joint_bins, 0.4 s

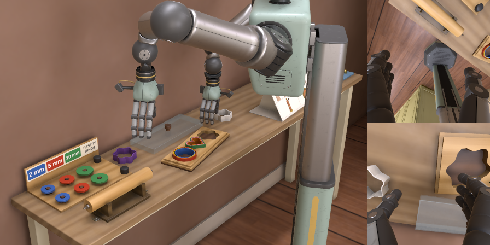R joints 50 83 -90 112 -53 -17 35, 320 -448 894, 0 1 -100, 21 98 1, 100, tips 0 -60 145, 23 58 147, 0 58 147, -23 58 146. L joints 125 46 -123 127 -71 15 -103, 430 224 1163, 0 0 -100, 0 -100 0, 126, tips 0 76 145, 23 -74 147, 0 -74 147, -23 -74 147. Torso joints 903. Base. Camera 30 1677 1879, 17 -89 -43, -98 -19 0

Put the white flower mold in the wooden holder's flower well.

123 145 126 112 142 147 41 205 128 128 128 128 128 128 128 128 128 128 128 128 128 128 128 128 128 128 128 255 128 128 128 128 128 128 128 128 128 128 128 128 128 128 128 128
